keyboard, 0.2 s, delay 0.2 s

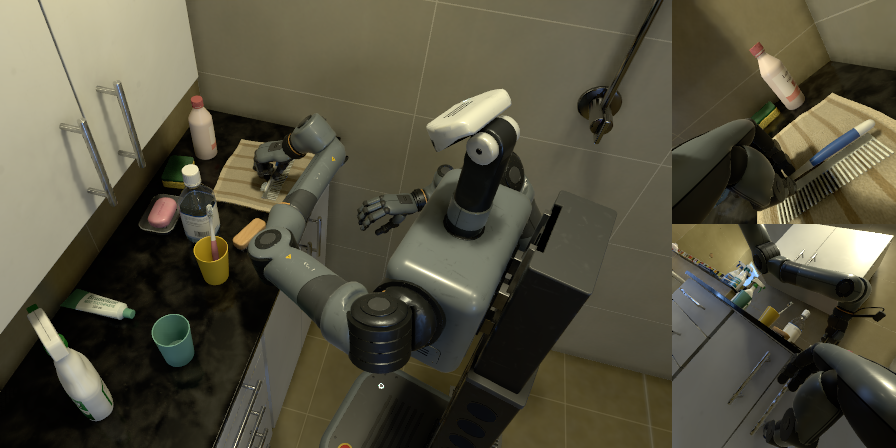R 152 1132 967, -65 74 -18, -71 -67 -20, 49, tips 17 14 123, 26 79 125, 6 80 125, -16 80 121. L -124 989 1018, -7 100 4, 97 8 -24, 1, tips 17 -36 123, 24 -54 125, 6 -53 124, -13 -42 56. Base. Camera 1893, 4 76 65, 100 -5 0

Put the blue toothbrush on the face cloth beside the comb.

L> f4 x1
